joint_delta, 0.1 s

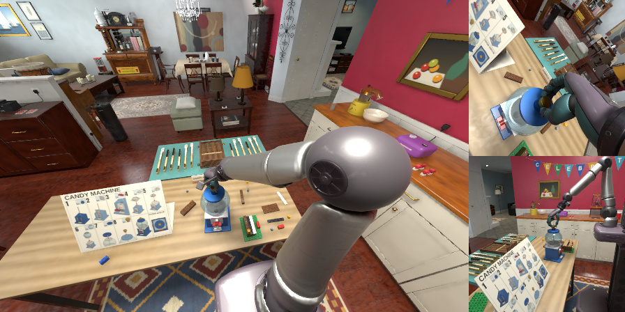R joints 23 12 40 122 2 13 -15, 464 145 284, 0 0 -100, 89 46 0, 20, tips 11 29 124, 24 63 124, 6 66 125, -10 43 56, -22 42 51. Torso joints 754. Base. Camera 23 138 853, 74 -15 -66, -20 -98 0

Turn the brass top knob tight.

R506502506499506501488485t512532487i498488496m500485494r500500500l501499501 B500500500
